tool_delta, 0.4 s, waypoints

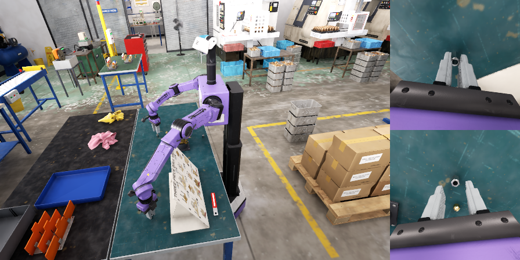R -368 914 1392, 0 100 0, -68 0 73, 40. L -283 939 643, 0 100 0, 52 0 85, 16. Base. Camera 982, -3 55 83, 100 6 0

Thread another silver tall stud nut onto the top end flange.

R499500500500500500500 L565577457501500516484 B500500500
